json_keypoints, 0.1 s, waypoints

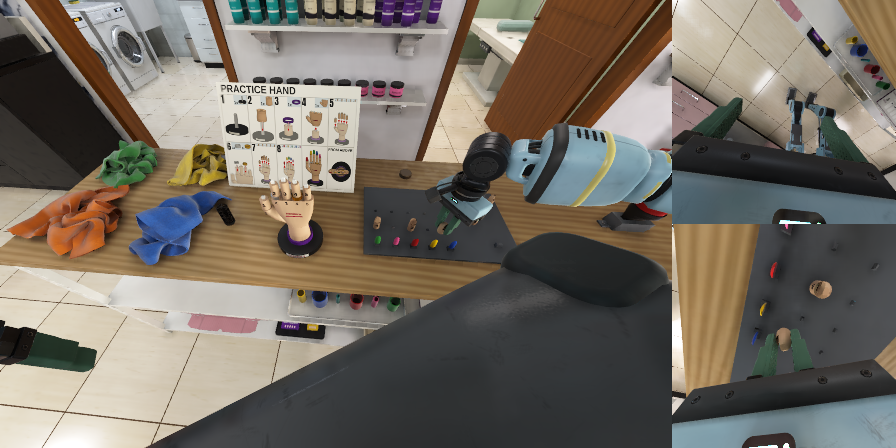R 395 -433 857, 1 0 -100, 100 7 1, 20. L 327 263 1032, 0 0 -100, 0 -100 0, 110. Base. Head -24 51. Camera 181 -31 1311, 57 -26 -78, -41 -91 0
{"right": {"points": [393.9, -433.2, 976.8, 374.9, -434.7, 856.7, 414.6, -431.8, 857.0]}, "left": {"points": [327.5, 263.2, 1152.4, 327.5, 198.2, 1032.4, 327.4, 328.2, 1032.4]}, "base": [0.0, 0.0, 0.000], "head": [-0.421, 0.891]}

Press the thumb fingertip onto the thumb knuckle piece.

{"right": {"points": [404.6, -412.5, 1015.8, 394.1, -413.0, 895.8, 414.4, -411.5, 895.8]}, "left": {"points": [327.4, 263.4, 1152.4, 327.4, 198.4, 1032.4, 327.3, 328.4, 1032.4]}, "base": [-0.1, -0.2, 0.000], "head": [-0.431, 0.891]}
